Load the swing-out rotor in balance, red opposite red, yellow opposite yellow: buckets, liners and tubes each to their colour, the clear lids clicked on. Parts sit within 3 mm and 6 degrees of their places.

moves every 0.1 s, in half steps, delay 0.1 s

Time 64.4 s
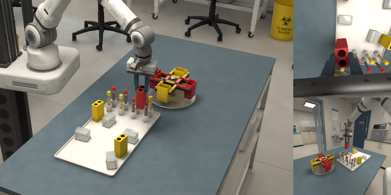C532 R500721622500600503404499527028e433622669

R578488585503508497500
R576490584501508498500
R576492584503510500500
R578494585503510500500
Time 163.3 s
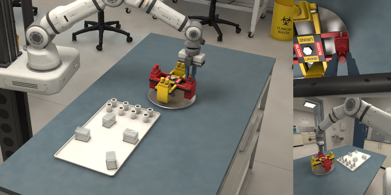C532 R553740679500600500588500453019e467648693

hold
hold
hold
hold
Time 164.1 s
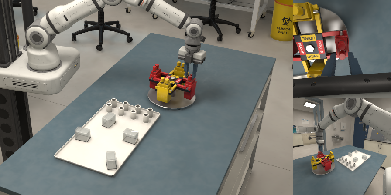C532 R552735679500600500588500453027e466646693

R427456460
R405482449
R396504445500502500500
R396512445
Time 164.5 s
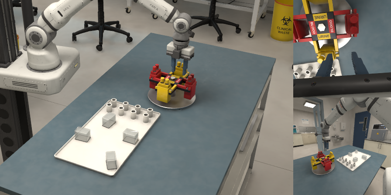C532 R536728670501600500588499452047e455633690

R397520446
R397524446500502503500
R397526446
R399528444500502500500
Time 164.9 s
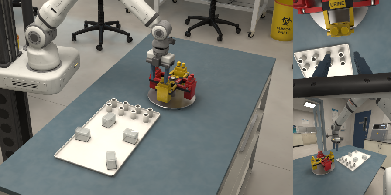C532 R517732660501600500587499451052e443623685

R400532446500502500500
R399534447
R400538448499502502500
R402540447
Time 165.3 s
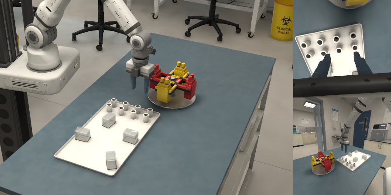C532 R494740647501600500587500450052e434619680

R403542448
R405544449500502500500
R414548454
R424548460499502502500
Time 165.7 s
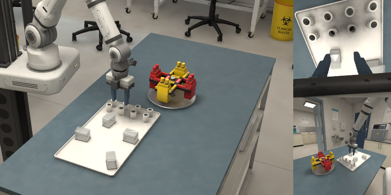C532 R474749637501600500586499449052e428618673

R450538473
R473526486
R489516494
R497508497
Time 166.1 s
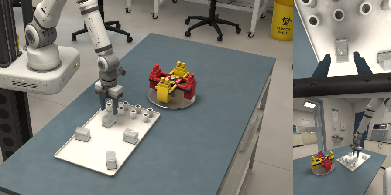C532 R465756632500600500586500448052e427620666

R498504499
hold
hold
hold
R502508501
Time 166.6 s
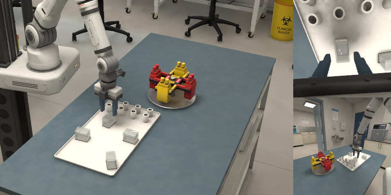C532 R464757631500600500586500448052e427620665

R502518501
R500534500
R500544500
R500538500
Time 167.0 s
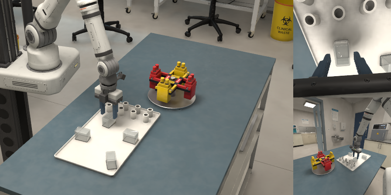C532 R465761631500600499586500448052e430623663

R500524500
R500512500
hold
R500500500
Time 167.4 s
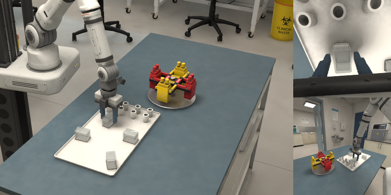C532 R465767631500600499586500448052e433626661

R500498500500500500460
R500498500500500500460
R500500500500500500460
R500500500500500500460
R499500502500500500463
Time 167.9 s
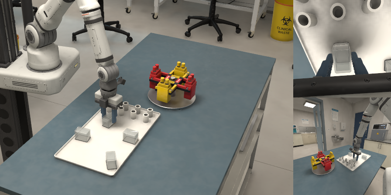C532 R465767631500600499586500448037e433626661

hold
hold
hold
R500482500
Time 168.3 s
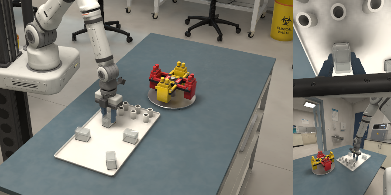C532 R465767631500600499586500448035e433626661

R502462504
R515438523
R531424545498500499500
R546422565497500497500
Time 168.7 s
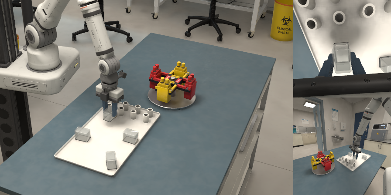C532 R467758634500600499586499448035e430622665

R551430577497498497500
R557440582497498497500
R560446584497498497500
R561452587495498496500
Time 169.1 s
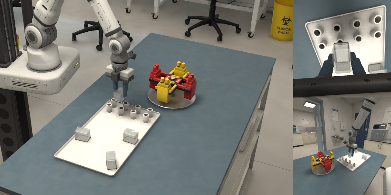C532 R477744650502600496586496449035e426614680

R562454588495498496500
R561458590497498497500
R564460590497498497500
R563464591497498497500
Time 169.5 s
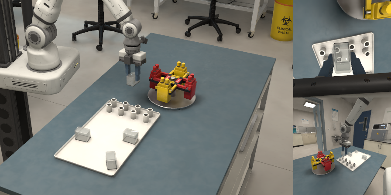C532 R490735669504600493587493451035e425611691

R564468593495498496500
R564472593495498496500
R564476593495498496500
R561482587497498497500
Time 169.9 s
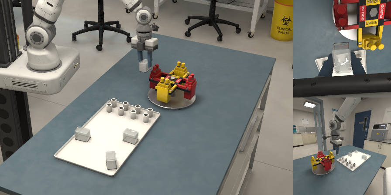C532 R502729686506599489587490452035e428611700

R554492579497498497500
R537502556
R522508530
R508510512
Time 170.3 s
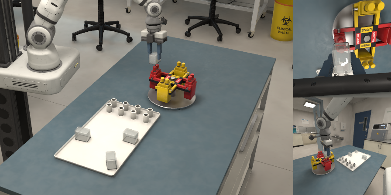C532 R513727702507599487588487453035e433614707

hold
R500504500
hold
hold
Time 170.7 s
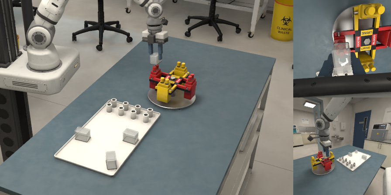C532 R514728703508599487588487453035e435615708

R500500500498500499500
hold
hold
R499514502
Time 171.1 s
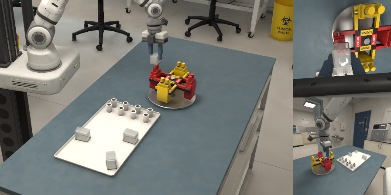C532 R514728703508599486587486453035e435615708

R499530504500498500500
R499538504
R500532503
R499522502
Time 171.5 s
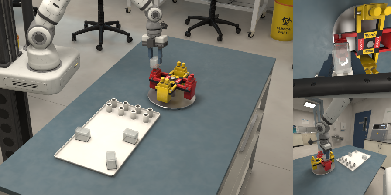C532 R514733704508599486588486454035e437617708

R499512502
R500506497
R501504493
R502504491502500501500
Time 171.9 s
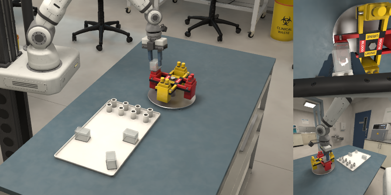C532 R514737704508599486588486454035e439618708

R501504493
R501506496506500502500
R501508498509500505500
R500506500514500508500
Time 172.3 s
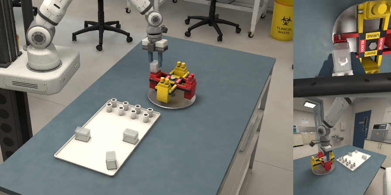C532 R514738702507599489588489454035e440619707

R500504503515500510500
R500502503514500508500
R500502500509500505500
hold
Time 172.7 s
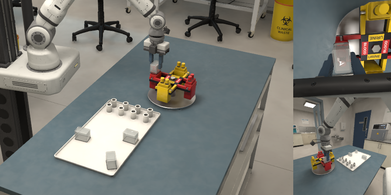C532 R514739703501600498588498453035e443620705

hold
hold
R501504498
R501508498
R501514498
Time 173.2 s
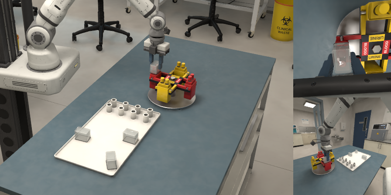C532 R514739703501600500588499453035e443621704

R500516500
R498522499
R498528499
R500530500
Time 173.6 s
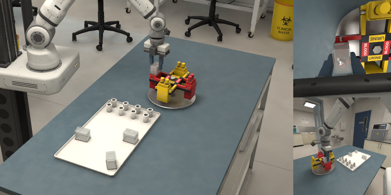C532 R515741703501600500588499453035e444621704

hold
R500522500
R500514500
R500504500
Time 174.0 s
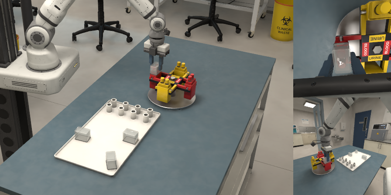C532 R515741703501600500588499453035e445622704

R500494500
R500490500
R500488500
hold
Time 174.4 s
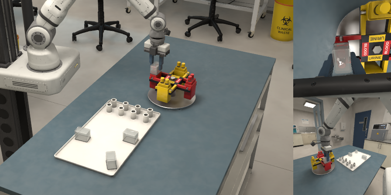C532 R515740703500600500588500453035e444621704

hold
hold
hold
R500502500
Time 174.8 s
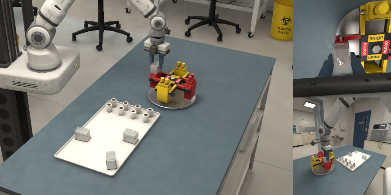C532 R515739702500600500588500453035e444621704

R500508500
hold
R500502500500500500511
hold
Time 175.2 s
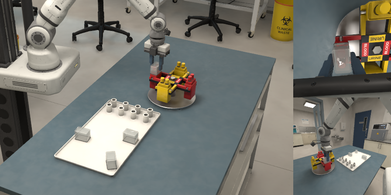C532 R515741702500600500588500453035e444621704

hold
hold
hold
hold
R497484500
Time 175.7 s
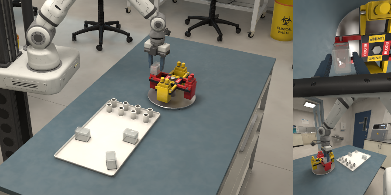C532 R515741702501600500588499453046e444621704

R498466499
R500444497500502500500
R498434490500506500506
R490448464500516500500
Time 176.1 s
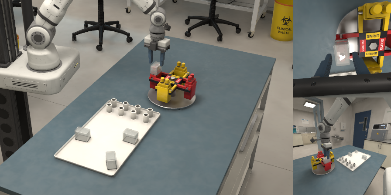C532 R515734702500600500588500453046e441619704

R482476437500528500500
R478500418502536501500
R479508414502538501500
R476512414500538500500
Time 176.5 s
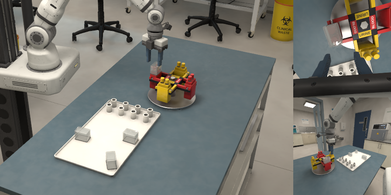C532 R511728689500600500576500436052e436616700

R475516413500538500500
R476518414500538500500
R478522413499538502500
R476522414497538500500
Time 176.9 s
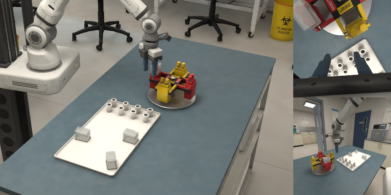C532 R506731671500600501556501417052e435616692

R476522414498538499500
R476524414500538500500
R476526414500538500500
R476526414499538502500
